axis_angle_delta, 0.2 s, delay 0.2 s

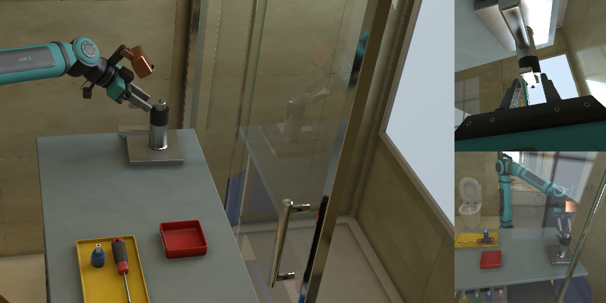R 564 413 1014, 77 13 -62, -17 99 0, 42. Base. Camera 644 -1308 2104, 7 81 -58, 99 -2 11

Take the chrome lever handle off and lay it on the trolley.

position: 0.1 0.0 -0.1; gripper: 0.2
base: 0.0 0.0 0.0
